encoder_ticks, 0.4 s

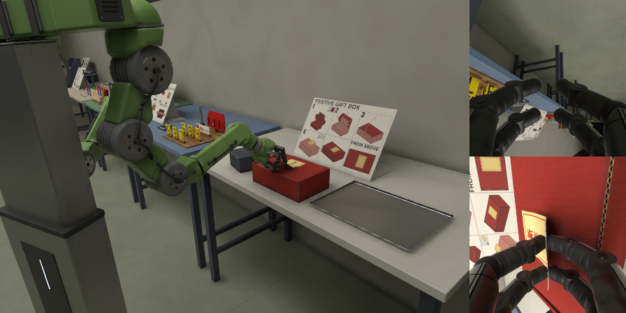R joints 13 -27 51 81 152 63 -4, 579 -353 115, 71 -32 -63, -57 26 -78, 0, tips 18 -7 146, 18 5 146, -18 6 145, -18 -7 145. L joints 16 -14 29 108 133 96 82, 521 402 169, 55 47 -70, -65 76 -1, 14, tips 18 15 146, 18 -15 147, -18 -15 146, -18 15 147. Torso joints 738. Base. Camera -523 -786 598, 81 47 -36, 48 -88 -7
2199,1740,2623,2965,3781,2767,2002,0,18,-7,146,18,5,146,-18,6,145,-18,-7,145,2231,1893,2376,3276,3566,3143,2979,14,18,15,146,18,-15,147,-18,-15,146,-18,15,147,738,0,0,2048

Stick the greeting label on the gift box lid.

2214,1809,2710,2850,3753,2989,1889,2,18,-10,146,18,8,146,-18,9,145,-18,-9,145,2231,1905,2354,3288,3565,3146,2977,14,18,15,147,18,-14,147,-18,-14,146,-18,15,146,739,0,0,2048
